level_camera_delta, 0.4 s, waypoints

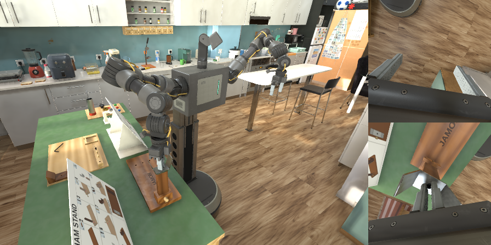R -93 555 627, 0 100 -1, 30 0 95, 9. L 655 448 1287, 0 100 0, 78 0 62, 110. Base. Camera 1638, 0 48 88, 100 -1 0

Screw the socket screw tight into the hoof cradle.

R500500500501610500491 L500500500 B500500500
